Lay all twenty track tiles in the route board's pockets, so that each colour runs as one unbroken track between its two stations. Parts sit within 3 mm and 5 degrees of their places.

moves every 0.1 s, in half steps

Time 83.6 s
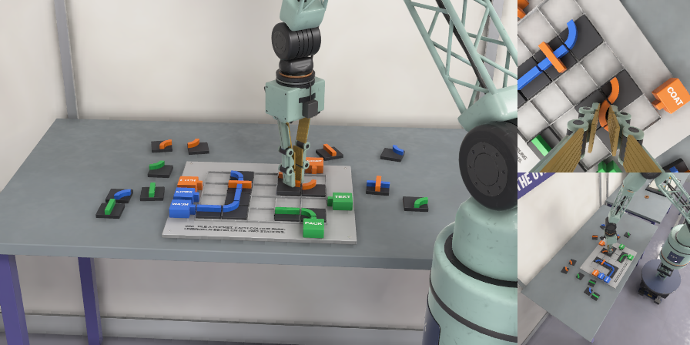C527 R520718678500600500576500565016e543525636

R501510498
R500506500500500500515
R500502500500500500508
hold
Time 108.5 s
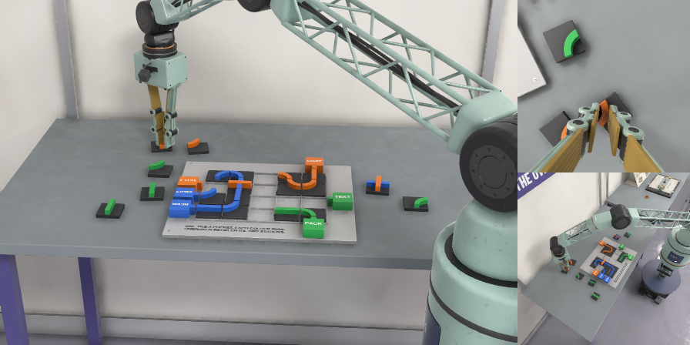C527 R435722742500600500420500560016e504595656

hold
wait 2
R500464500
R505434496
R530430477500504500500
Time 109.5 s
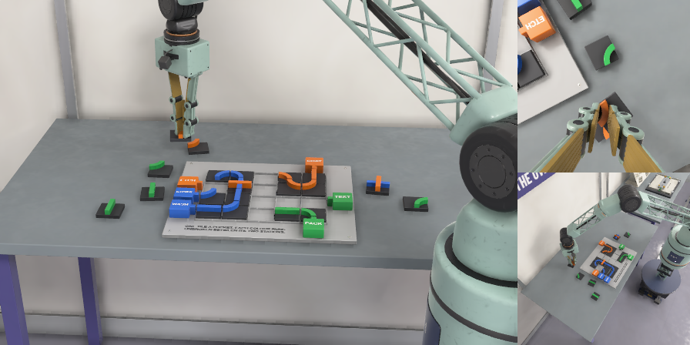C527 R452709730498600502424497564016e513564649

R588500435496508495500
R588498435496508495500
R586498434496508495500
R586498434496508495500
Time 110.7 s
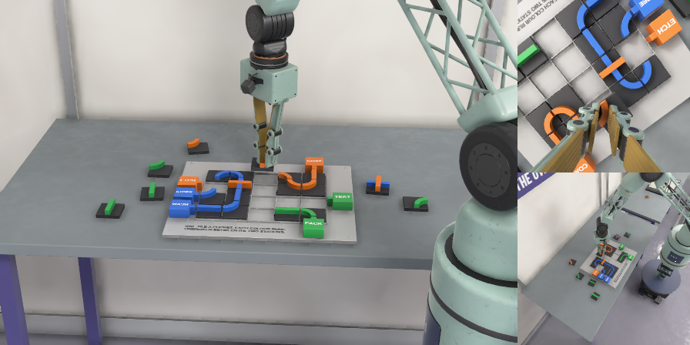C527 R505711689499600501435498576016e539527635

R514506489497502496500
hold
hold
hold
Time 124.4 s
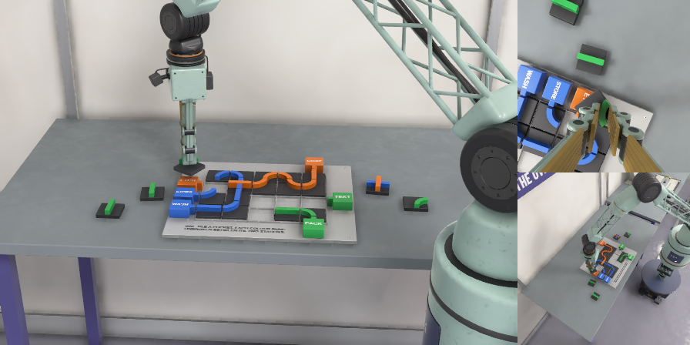C527 R458709689499600502487498599016e514538628

R561500448496536498500
R562500446496536498500
R561500448496538498500
R562500446496538495500
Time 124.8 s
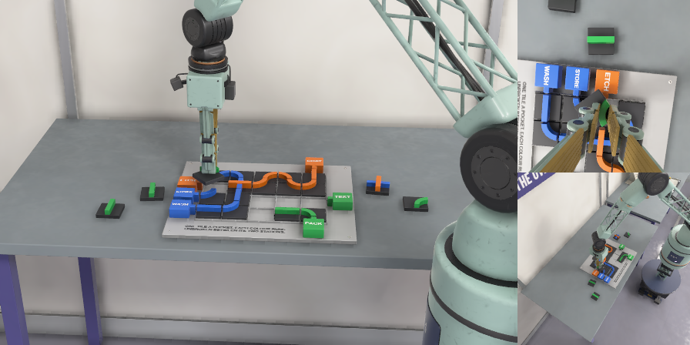C527 R471709677498600502515499599016e519530624

R561498448497536496500
R561500448496536498500
R561498448496536498500
R559500447496536498500
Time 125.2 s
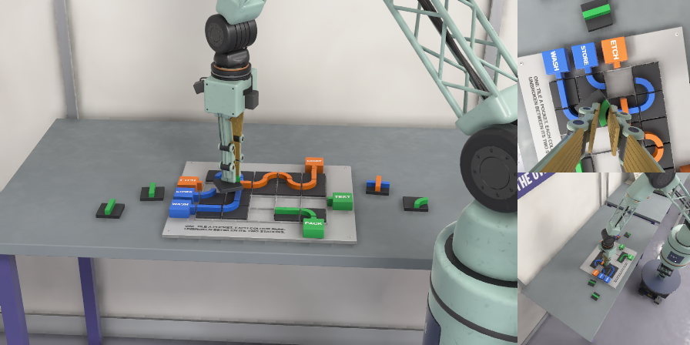C527 R484709666498600501542500591016e525523620

R560500445497536496500
R562500446497538496500
R560502450496538498500
R553508455496534498500
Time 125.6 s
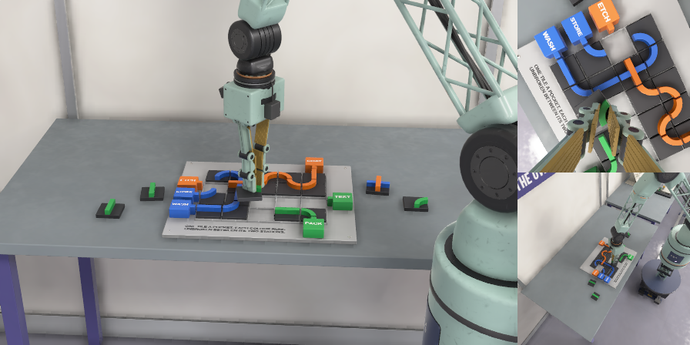C527 R497709654499600501566500575016e530517616

R542516463497528496500
R524512479497516496500
hold
R500498500
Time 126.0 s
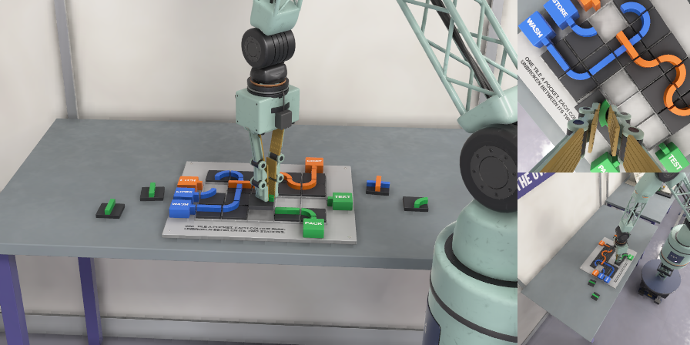C527 R503711649500600500576500566016e531517616

hold
R500504500
R500522500
R500538500
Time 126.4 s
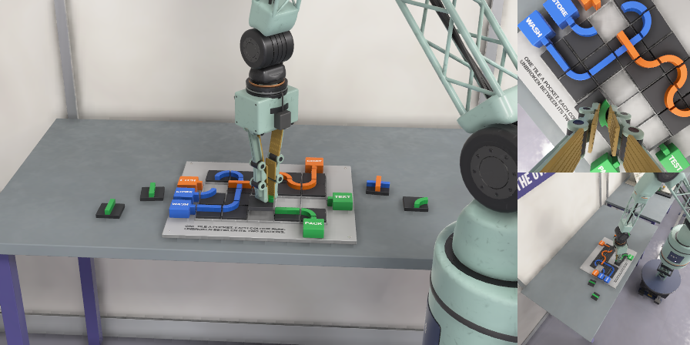C527 R503713649500600500575500566016e530518617

R497538501
R500524500
R501512498
R500506500502500501514
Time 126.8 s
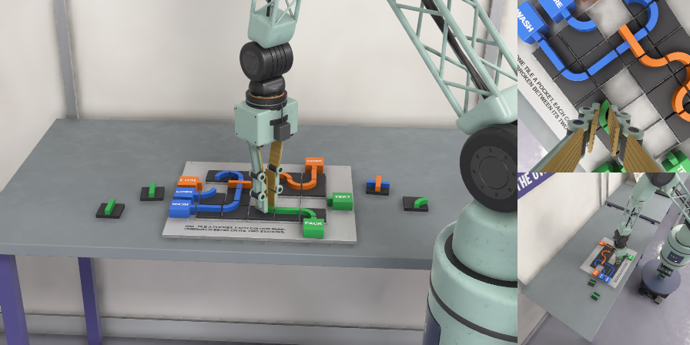C527 R503719649500600500575500566016e527522621

R500502500500500500508
hold
hold
hold
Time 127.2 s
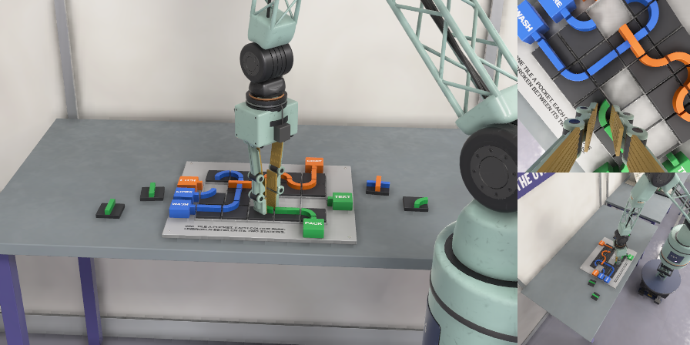C527 R503719649500600500575500566024e527523621

hold
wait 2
R500474500
R494452503500502500500
R464460513500510500500
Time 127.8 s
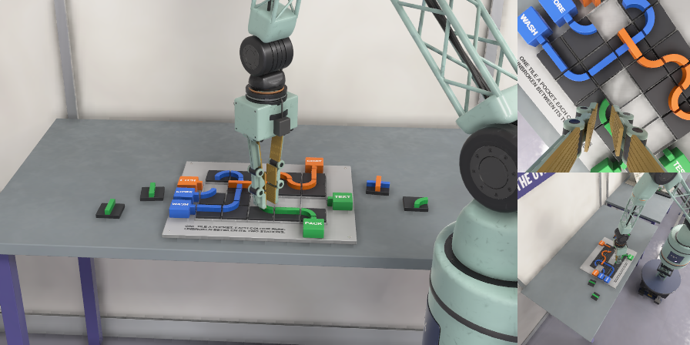C527 R502714649500600500576500565024e529519618

R429486528500520500503
R407500535498526499500
R404498538500528500500
R403500540502526501500
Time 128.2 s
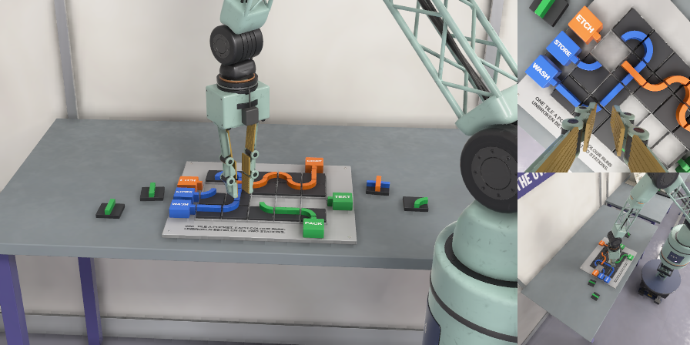C527 R487712655501600500585500553027e522523617

R401502539501526503500
R402502537501526503500
R404502538503526504500
R402502537503526504500
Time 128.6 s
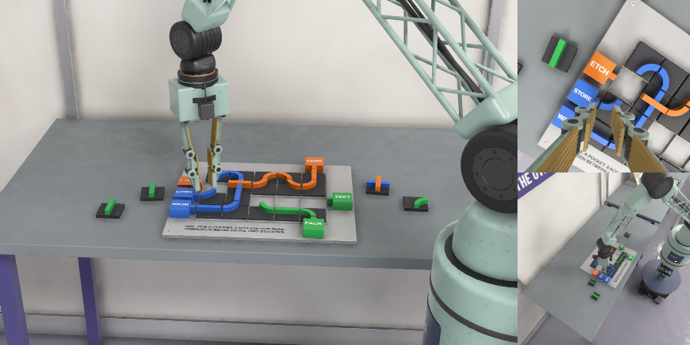C527 R464712664502600499595498533027e512531618

R404502538502526505500
R403502540502526505500
R404502538503524504500
R415514533503524504500
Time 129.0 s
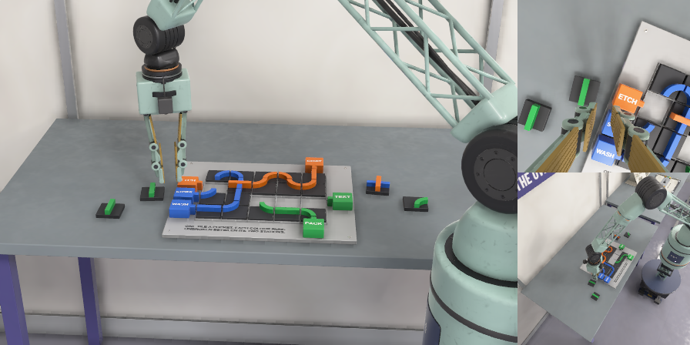C527 R443712673502600499599498513027e503542620

R433524526503520504500
R462518516503512506500
R486506506503504506500
hold
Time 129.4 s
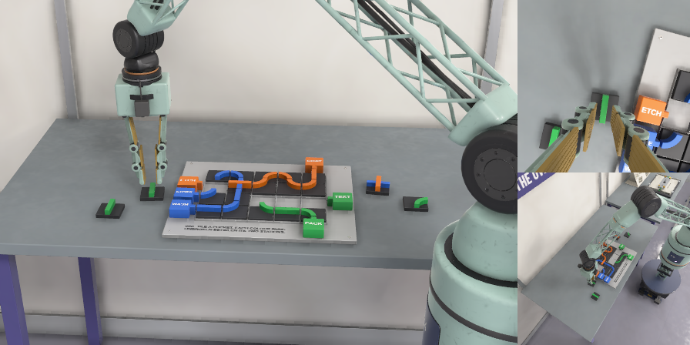C527 R434715676501600499600499503027e497549622

hold
hold
hold
R500522500
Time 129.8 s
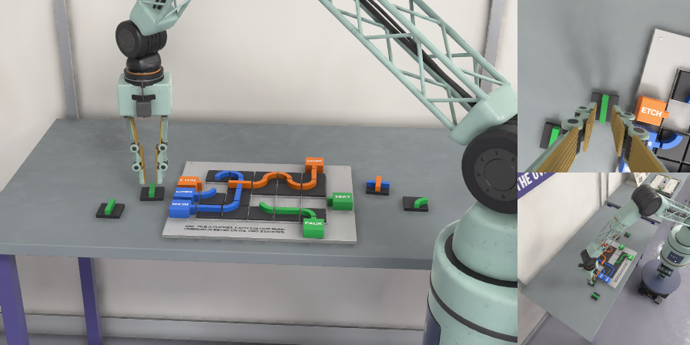C527 R434715676500600500600500503027e498548621

R500540500
R500538500
R502518501
hold
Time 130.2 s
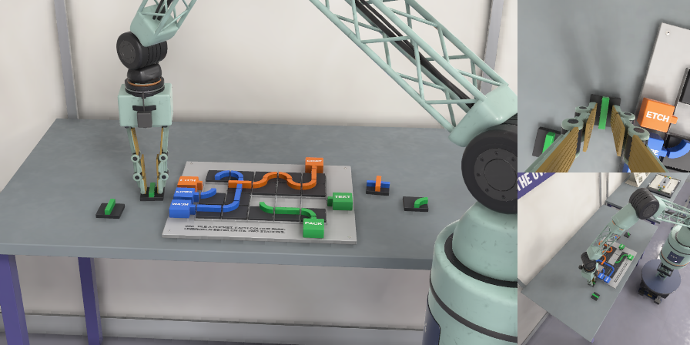C527 R434722676500600500600500504027e496552623

R500502500
hold
R500500500500500500472
R500500500
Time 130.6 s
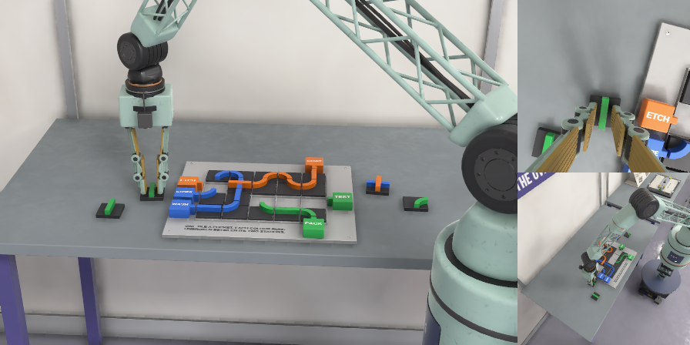C527 R434722676500600500600500504027e496552623

hold
hold
hold
hold
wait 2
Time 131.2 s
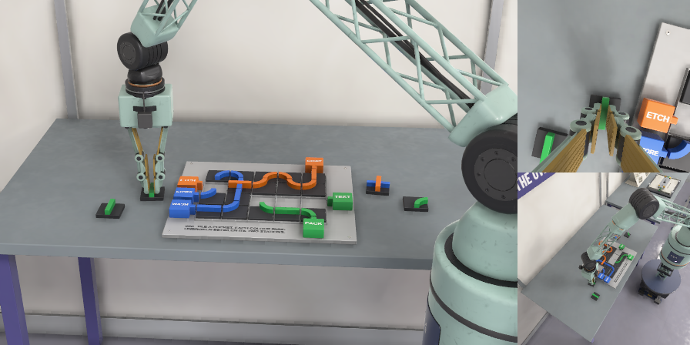C527 R434722676500600500600500504011e496552623

R500464500
R504432500500496500500
R531430493500482500500
R556462488499470497500
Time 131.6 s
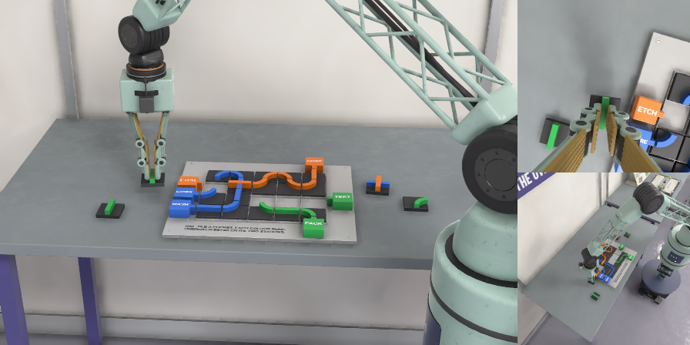C527 R436711676499600501600501509011e501544620

R573484486499464497500
R577492486498462499500
R580500485497460496500
R581500483497460496500
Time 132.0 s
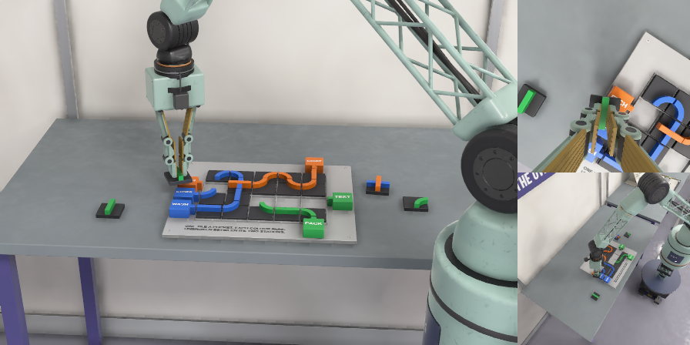C527 R453709673498600501593501537011e510535620

R578500484499462497500
R580500485499462497500
R580500485499462497500
R580498485498462495500
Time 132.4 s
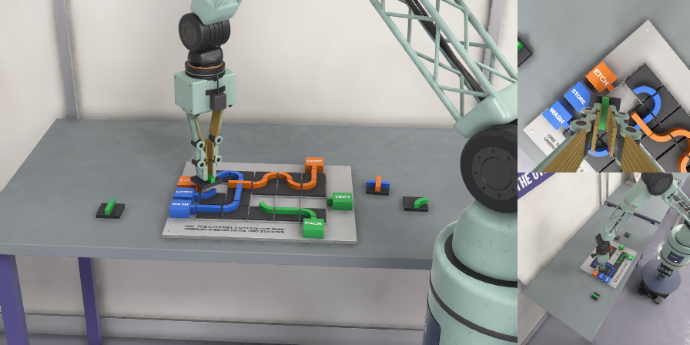C527 R470709669498600501578501563011e518528620

R578500484498462495500
R578500484499460497500
R580500485499460497500
R580498485499462497500
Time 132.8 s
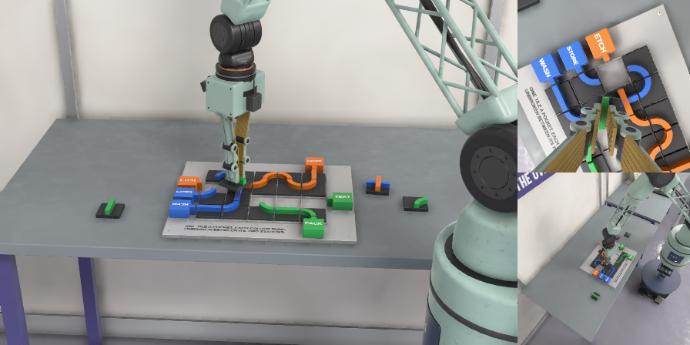C527 R487709666498600501555500583011e527522620

R578500484500462496500
R578500484500462496500
R577500486499462497500
R577500486497462496500
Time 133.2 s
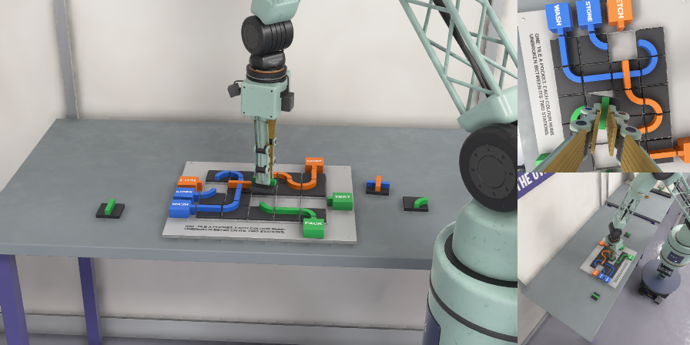C527 R504709662498600501529500596011e536518621

R569510489497466496500
R556514488499470497500
R531512493499482497500
hold
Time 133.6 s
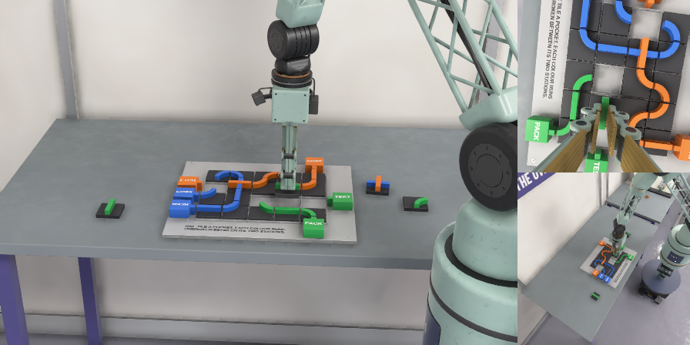C527 R516711660498600500508500600011e541517624

hold
hold
R501520503
R501540503
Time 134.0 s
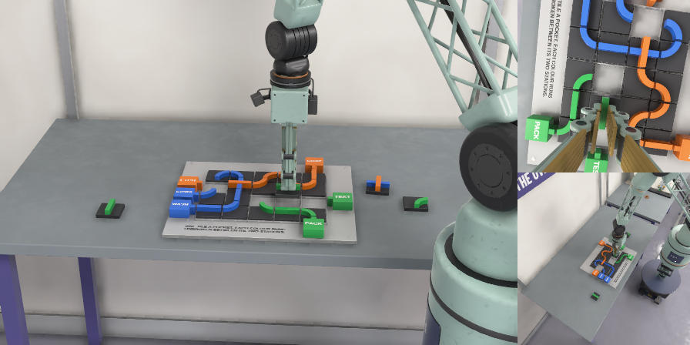C527 R516713660500600500508500600011e540518625

R499540502
R500524500
R500510500
R500506500502500501514
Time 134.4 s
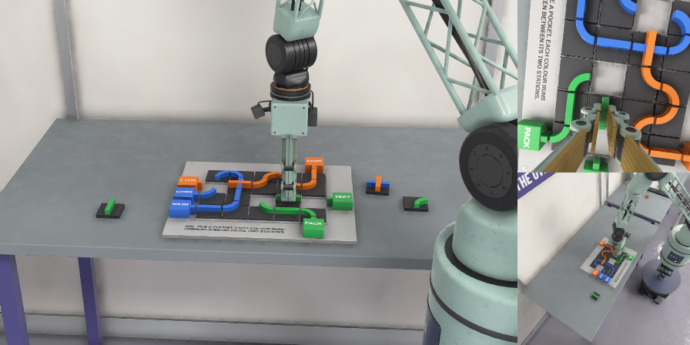C527 R516719660500600500508500600011e537523629

R500500500500500500509
R500500500500500500500
hold
R500500500
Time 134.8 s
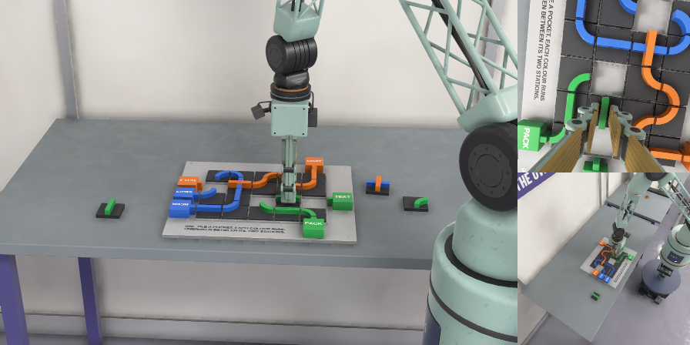C527 R516719660500600500508500600020e537523629

hold
hold
hold
R500474500
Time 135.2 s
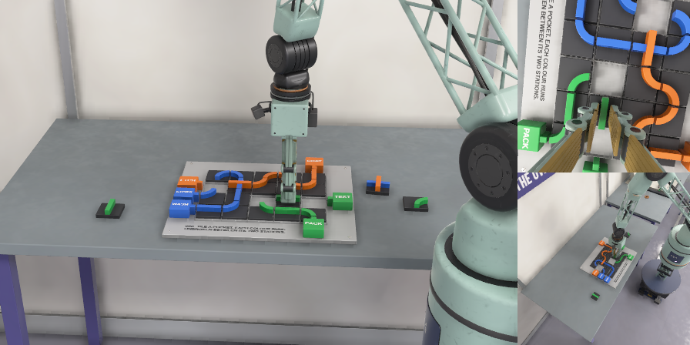C527 R516719660500600500508500600020e537523629

R504454502500502500500
R531460509500514500500
R558484523500528500540
R575498530498534499500
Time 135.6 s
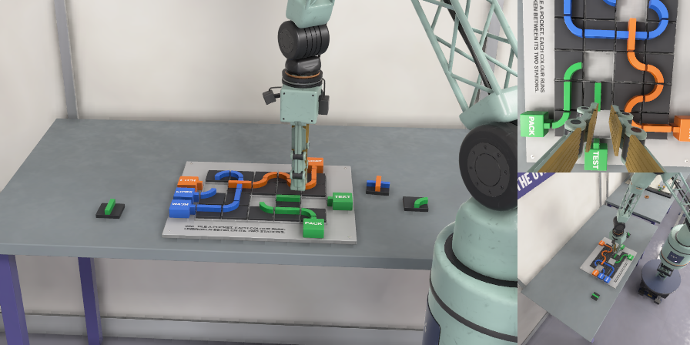C527 R524712664499600500521500598028e544517627

R579500530498536499500
R578502532501536498500
R578500532501534498500
R578498532501534498500
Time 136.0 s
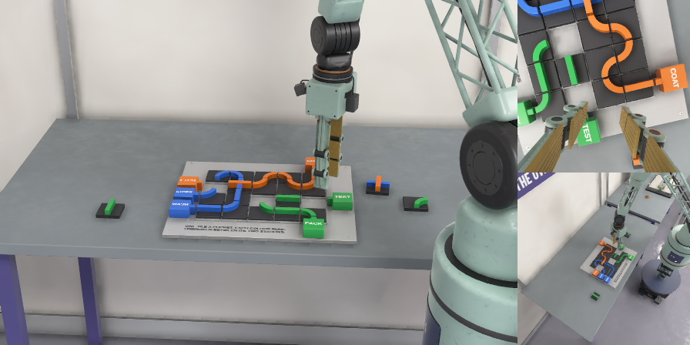C527 R541712670498600500546501589060e557517633

R580500533499534497500
R579500530500534496500
R578500532502534496500
R578500532502534496500
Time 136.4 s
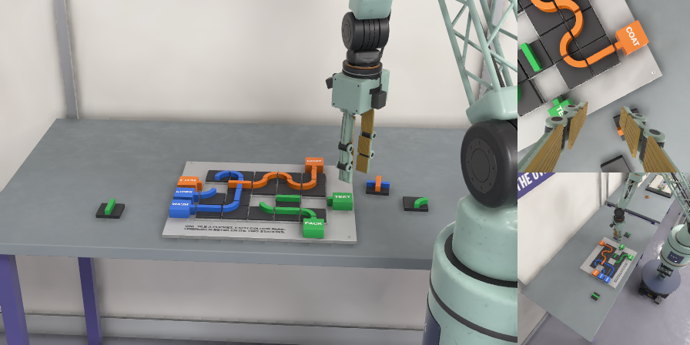C527 R558712677498600500568501574060e569517637

R578502532502534496500
R568512529500532496500
R556520522499528497500
R530518511502516496500
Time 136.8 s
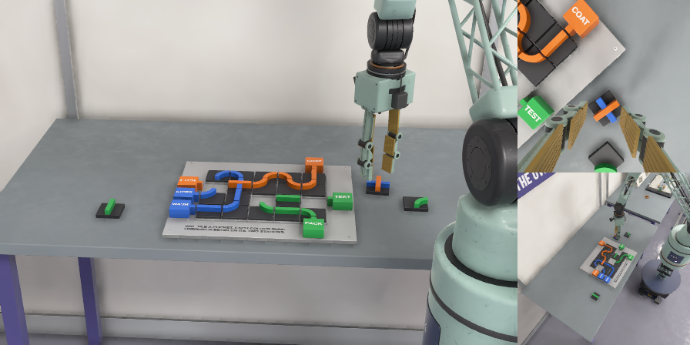C527 R572715682499600499582502557060e580519643

R510506503
R498498499502500496500
hold
hold
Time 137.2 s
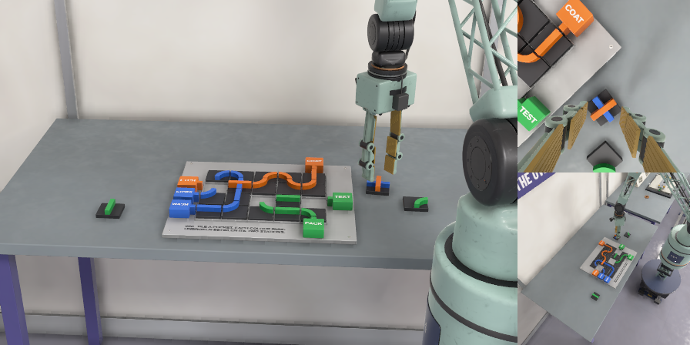C527 R572715682500600500583500556060e580519643

hold
hold
R500522500
R500542500
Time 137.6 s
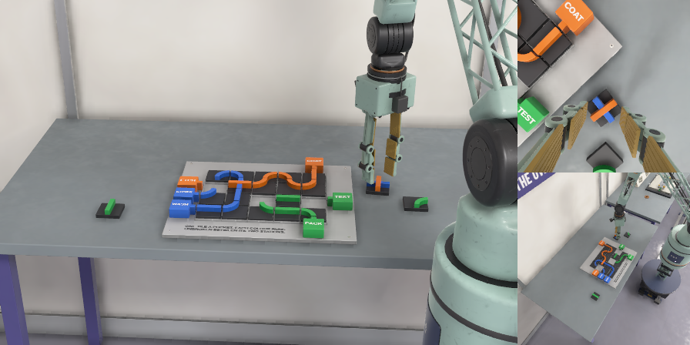C527 R572718682500600500583500556060e580521644

R500538500
R499518497
hold
hold
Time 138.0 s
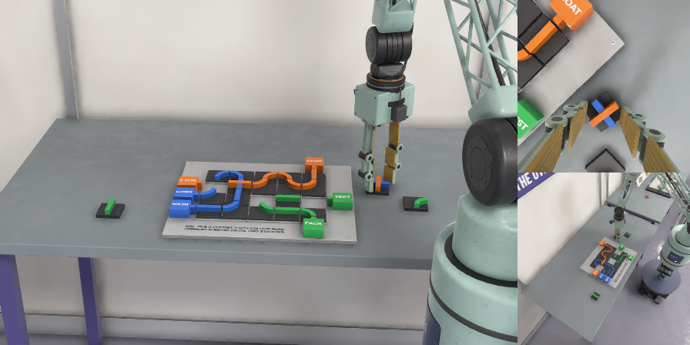C527 R572722682500600500583500556060e579524648

hold
R500500500500500500460
R500500500500500500460
R500500500500500500460
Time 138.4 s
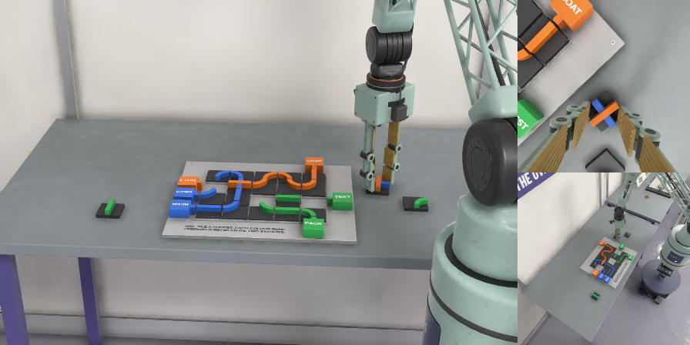C527 R572722682500600500583500556047e579524648

R500500500500500500460
R499500502500500500490
R500500500500500500490
R500500500500500500490
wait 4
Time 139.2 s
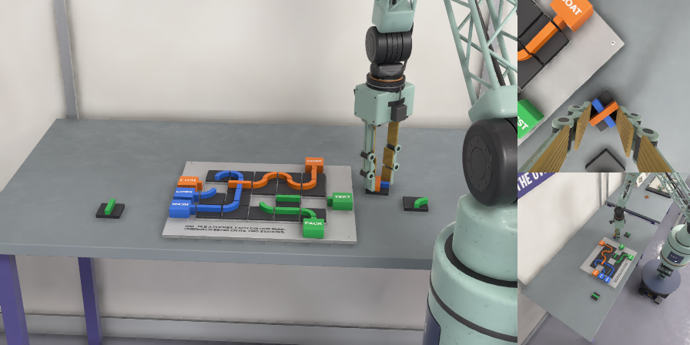C527 R572722682500600500583500556046e579524648

R500466500
R496434500500502500500
R466432496500516500500
R433460499500532500500
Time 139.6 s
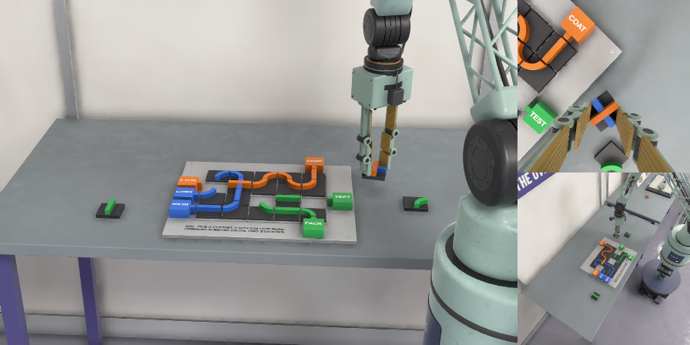C527 R568711682500600501587500549046e579517640

R411482499498538499500
R405492496497538501500
R403500497499538502500
R403502495500538504500
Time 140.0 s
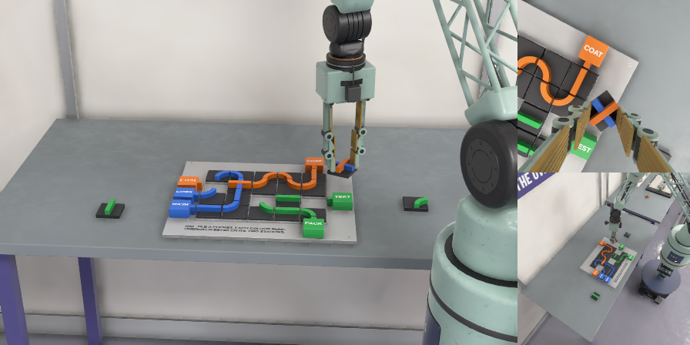C527 R547709682502600500598498522046e564517636

R402500494502538505500
R403502495500540504500
R403502495500540504500
R403502495500538504500
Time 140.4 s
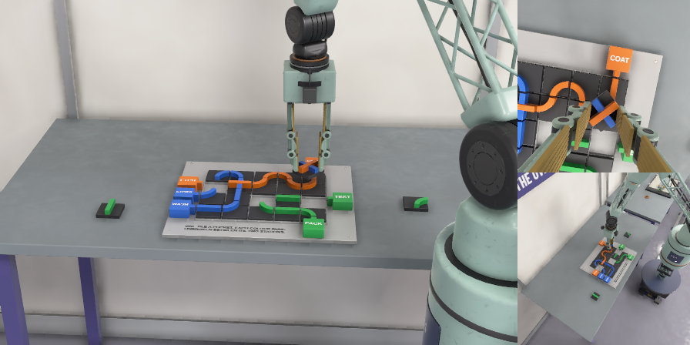C527 R526709681502600500600498492046e551519633

R403500497500538504500
R403500497500538504500
R403502495500540504500
R403502495500540504500
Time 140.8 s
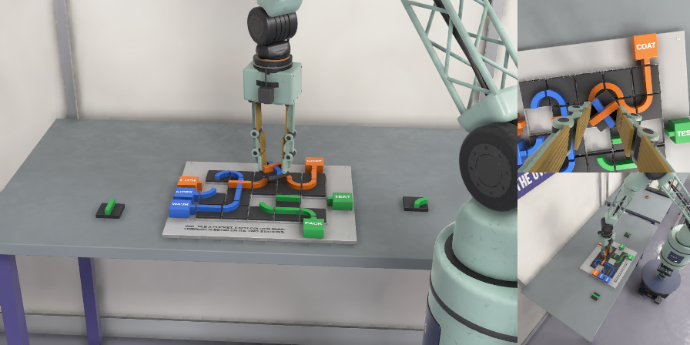C527 R505709680502600500593498463046e539523630

R403500497501538503500
R403500497501538503500
R403500495500538504500
R405504496502538505500
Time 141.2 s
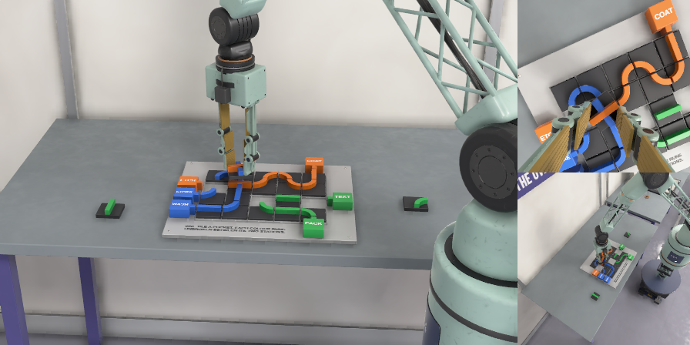C527 R484709679502600500578498438046e527527627

R414510496502536505500
R432516496501530503500
R462514499500518504500
hold
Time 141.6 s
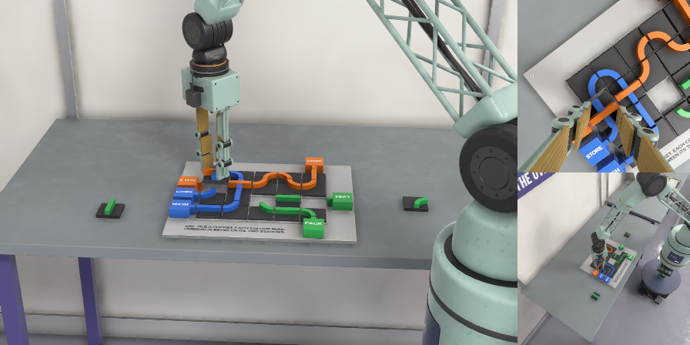C527 R472711678501600500565499424046e518532626

hold
hold
hold
hold
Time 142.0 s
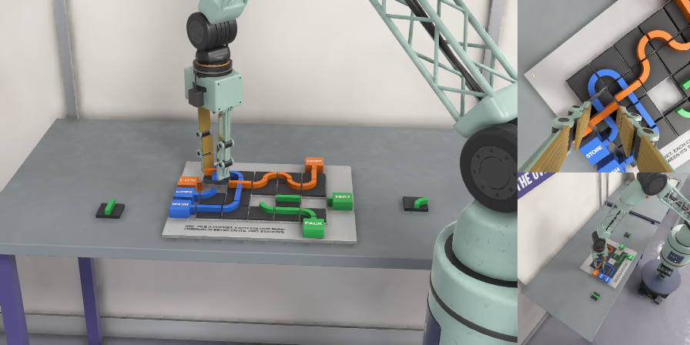C527 R472711678500600500566500425046e519532626

R497522501
R497540501
R499540502
R500522500
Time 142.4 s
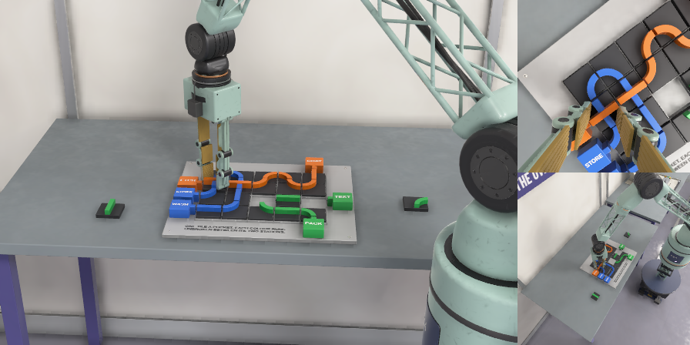C527 R472718679500600500566500425046e517536628

R500510500
R500508500500500500514
R501502498500500500508
hold
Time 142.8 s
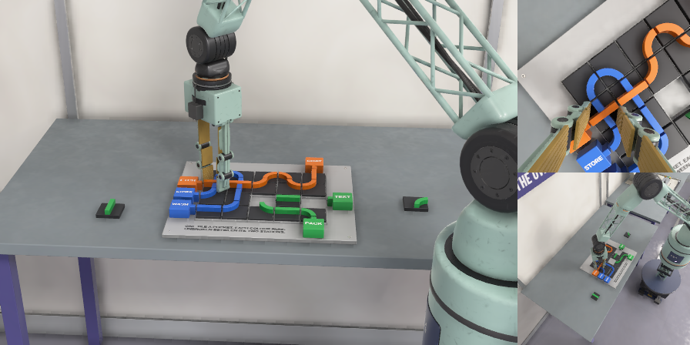C527 R472719678500600500566500425054e516537629

R500500500
hold
hold
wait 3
R500474500
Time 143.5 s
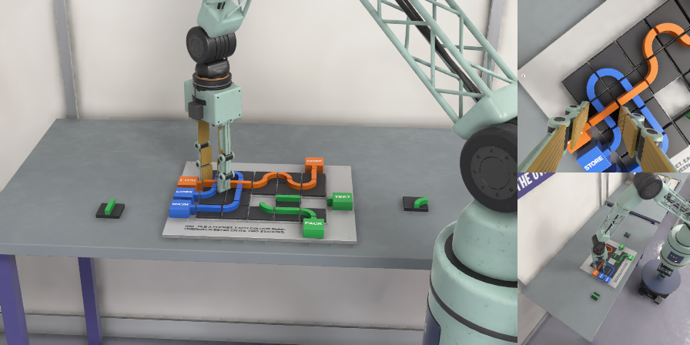C527 R472719679500600500566500425055e516537629

R495454497500498500500
R463460485500486500500
R426484473501472498473
R407500463499466497500
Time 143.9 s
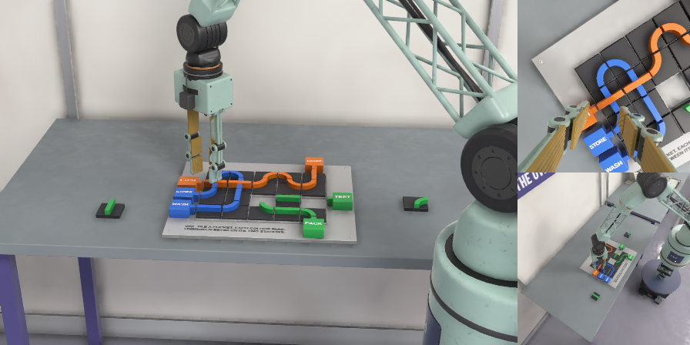C527 R464712676500600500573500432055e514534624

R400500462500464500500
R399502464499464502500
R399502461499466502500
R400502462501466503500
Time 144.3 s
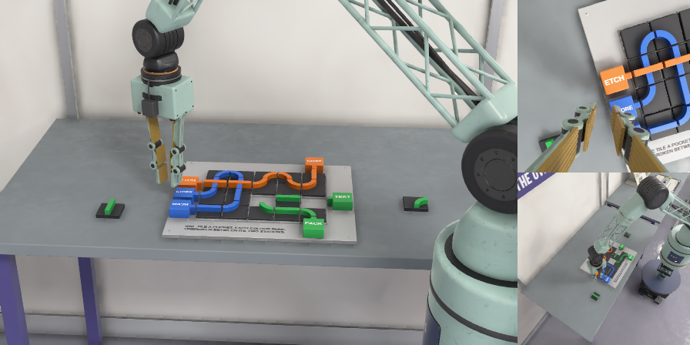C527 R443712667502600500589498454028e502540617

R400500462500466504500
R401500460500466504500
R402502463498466504500
R414512467499468502500
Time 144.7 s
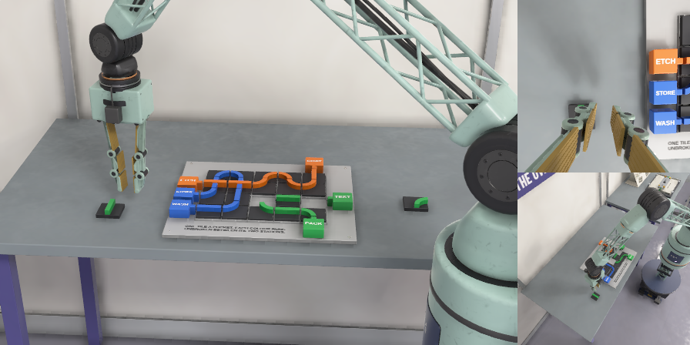C527 R421712659501600500598499478028e491547610

R430524475501472503500
R461518484500484504500
R488506496
hold
